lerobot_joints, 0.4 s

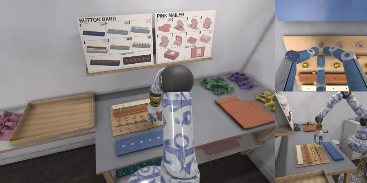R joints 13 37 0 105 -1 39 -72, 504 -104 59, -1 0 -100, 51 86 -1, 12, tips 0 -14 146, 12 6 146, -12 7 146. Torso joints 496. Base. Head -15 41. Camera 21 130 768, 73 -19 -66, -26 -97 0
{"j1.pos": 13.3, "j2.pos": 36.9, "j3.pos": 0.4, "j4.pos": 105.2, "j5.pos": -1.0, "j6.pos": 38.5, "j7.pos": -71.6, "grip.pos": 8, "thumb_x.pos": 0.0, "thumb_y.pos": -14.1, "thumb_z.pos": 146.3, "index_x.pos": 11.9, "index_y.pos": 6.4, "index_z.pos": 146.4, "middle_x.pos": -12.0, "middle_y.pos": 6.6, "middle_z.pos": 146.3, "t1.pos": 496.2, "forward.pos": 0.0, "left.pos": 0.0, "turn_left.pos": 0.0, "pan.pos": -14.8, "tilt.pos": 41.4}

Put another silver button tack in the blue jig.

{"j1.pos": 13.3, "j2.pos": 38.8, "j3.pos": 0.4, "j4.pos": 105.6, "j5.pos": -1.1, "j6.pos": 36.1, "j7.pos": -71.5, "grip.pos": 8, "thumb_x.pos": 0.0, "thumb_y.pos": -13.3, "thumb_z.pos": 146.3, "index_x.pos": 11.9, "index_y.pos": 6.3, "index_z.pos": 146.3, "middle_x.pos": -12.2, "middle_y.pos": 6.6, "middle_z.pos": 146.3, "t1.pos": 496.2, "forward.pos": 0.2, "left.pos": 0.0, "turn_left.pos": 0.0, "pan.pos": -14.8, "tilt.pos": 41.4}
